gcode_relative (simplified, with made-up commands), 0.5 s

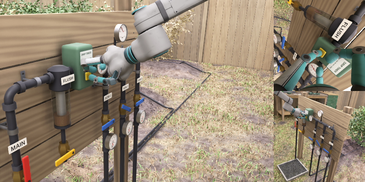R 303 -758 983, -5 -86 -51, -3 -51 86, 19, tips 0 0 179, 25 15 132, -25 14 132. Camera 1044 -213 1242, -85 -42 -32, -45 89 3

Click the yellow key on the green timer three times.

G91 G1 X0.1 Y-9.8 Z-0.2
